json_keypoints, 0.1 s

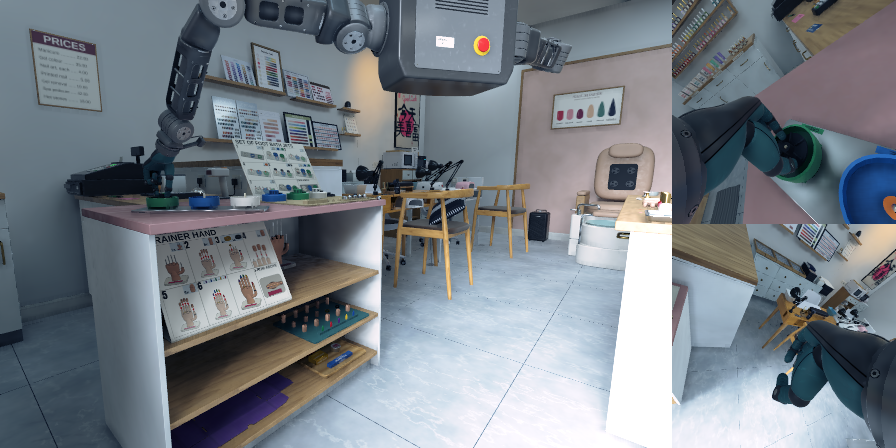R 544 -333 1260, 1 0 -100, 100 -1 1, 11, tips 17 29 107, 17 65 108, 7 44 74, -10 40 66. L 263 786 855, -1 3 -100, -72 -70 -2, 22, tips 15 -21 124, 15 -72 125, 7 -44 70, -10 -40 63. Base. Camera -900 531 916, 96 -25 -15, -25 -97 0
{"right": {"points": [543.3, -332.7, 1379.6, 528.7, -332.5, 1259.5, 559.4, -332.8, 1259.7], "thumb": [17.1, 28.9, 107.0], "index": [17.4, 65.1, 108.0], "middle": [6.6, 43.9, 73.9], "ring": [-9.9, 40.2, 65.9]}, "left": {"points": [264.0, 781.6, 975.0, 248.4, 771.2, 854.7, 278.4, 800.2, 855.5], "thumb": [15.3, -21.1, 124.4], "index": [14.5, -71.7, 124.9], "middle": [6.6, -43.9, 69.9], "ring": [-9.9, -40.1, 62.9]}, "base": [0.0, 0.0, 0.000]}

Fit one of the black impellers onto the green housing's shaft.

{"right": {"points": [543.2, -332.6, 1379.5, 528.6, -332.5, 1259.4, 559.4, -332.7, 1259.6], "thumb": [17.2, 28.3, 106.8], "index": [17.9, 64.9, 108.2], "middle": [6.5, 43.5, 73.5], "ring": [-9.9, 40.3, 65.3]}, "left": {"points": [265.3, 780.0, 988.6, 251.5, 771.4, 868.3, 277.9, 797.2, 869.1], "thumb": [14.8, -27.7, 123.4], "index": [15.6, -69.0, 124.9], "middle": [6.6, -43.5, 73.6], "ring": [-9.9, -40.1, 65.9]}}
